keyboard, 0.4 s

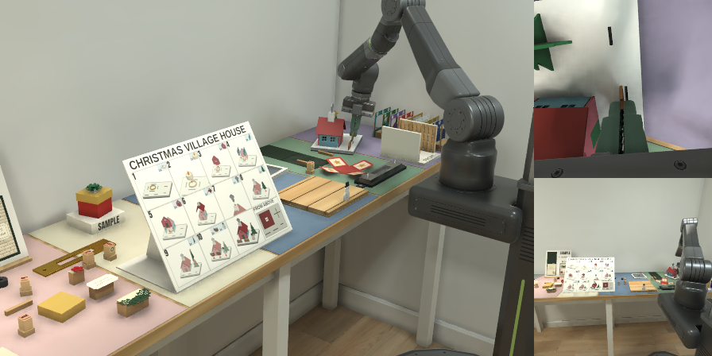R 322 675 2333, -12 99 3, 95 12 -28, 2. Base. Camera 1580, 1 34 94, 100 -2 0

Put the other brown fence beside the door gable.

> d2 f10 s1 x2
